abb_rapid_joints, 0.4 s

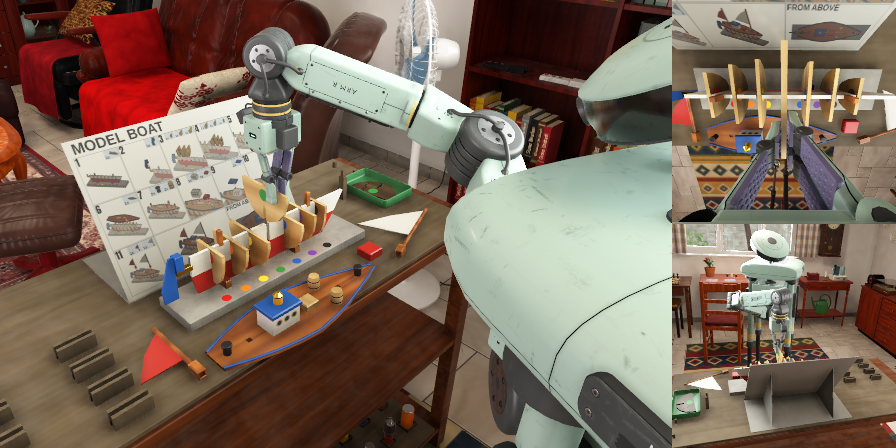R joints 24 113 -78 76 -70 107 33, 755 164 193, 0 0 -100, 41 -91 0, 5. Torso joints 561. Base. Camera -100 396 653, 80 -33 -51, -37 -93 2
MoveAbsJ [24.2,112.7,-77.8,75.7,-70.2,106.6,32.8], vmax, fine, tool0;
g_MoveTo 4.9;
Set_torso [561.3];
Set_base [0.0,0.0,0.0];

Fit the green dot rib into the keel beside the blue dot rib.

MoveAbsJ [24.5,112.3,-77.9,76.4,-70.3,106.1,33.0], vmax, fine, tool0;
g_MoveTo 0.0;
Set_base [0.0,-0.2,0.0];
